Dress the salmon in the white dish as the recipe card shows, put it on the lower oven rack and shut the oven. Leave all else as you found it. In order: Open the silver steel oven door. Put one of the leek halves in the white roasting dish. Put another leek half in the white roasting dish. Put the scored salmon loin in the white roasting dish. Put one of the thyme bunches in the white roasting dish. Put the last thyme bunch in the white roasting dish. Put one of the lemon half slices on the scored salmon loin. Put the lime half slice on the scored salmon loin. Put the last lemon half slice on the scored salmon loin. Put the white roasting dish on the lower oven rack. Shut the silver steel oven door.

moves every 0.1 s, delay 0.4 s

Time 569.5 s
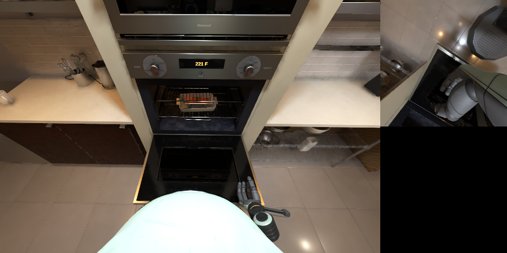C550 R579692312510515598498599485036t519529649i527583650m505584650r483584645e487665240 E500550

R500530462507500499500
R500535472508500499500
R500539482509500499500
R500539490508500500500
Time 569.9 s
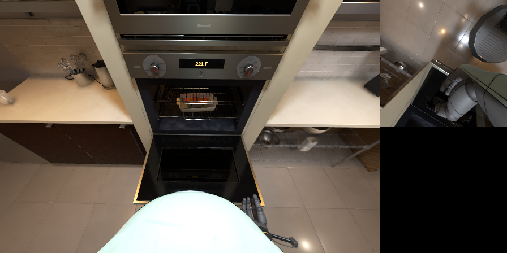C550 R583701293512507599499600493036t519529649i527583650m505584650r483584645e486665245 E500550

R500535496507500500500
R500533500506500499500
R500531501505500499500
R500526500504500500500
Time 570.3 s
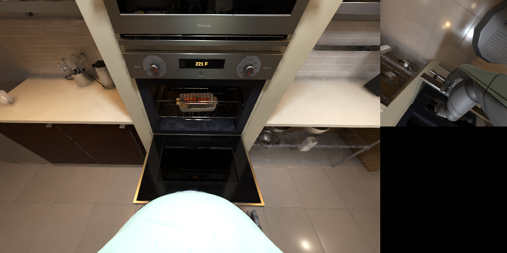C550 R582715280512493599501600507036t519529649i527583650m505584650r483584645e492666247 E500550

R500523500504500500500
R501522500504501500500
R500522500504500500500
R500519500503500500500
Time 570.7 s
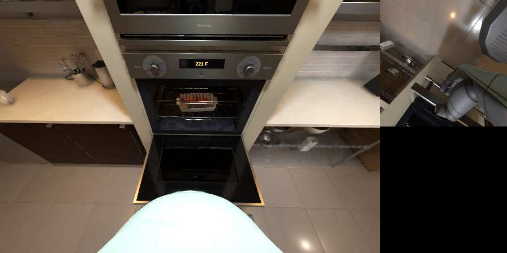C550 R583730279511481598503598519036t519529649i527583650m505584650r483584645e502666244 E500550

R501515500502500500500
R500513500502500500500
R500513500501500500500
R500508500500500500500
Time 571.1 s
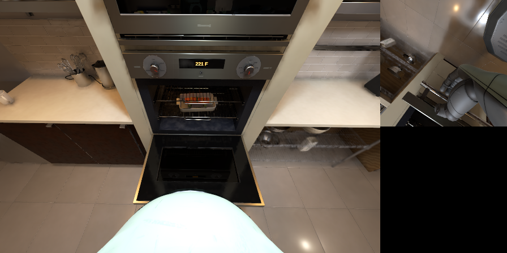C550 R583739279511473596503596527036t519529649i527583650m505584650r483584645e514665239 E500550

hold
R500501500
hold
hold
